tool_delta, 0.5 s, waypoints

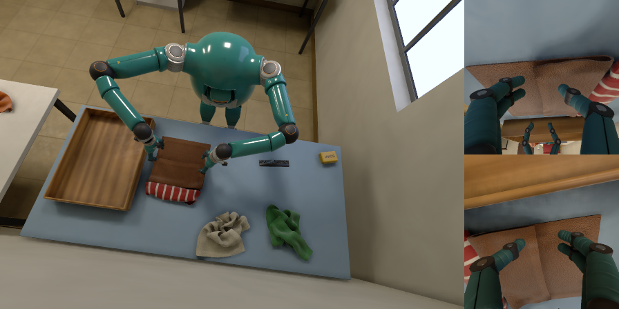R -285 1060 426, 4 100 0, 25 -1 97, 52, tips 0 -35 145, 12 34 146, -12 34 147. L -47 1060 371, -41 91 6, -26 -5 -96, 52, tips 0 35 145, 12 -34 146, -12 -34 146. Base. Camera 1117, 9 92 38, 99 -10 0

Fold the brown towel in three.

R495523475499501527501t500500500i500500500m500500500 L489477478503513527499t500500500i500499500m500500500 B500500500
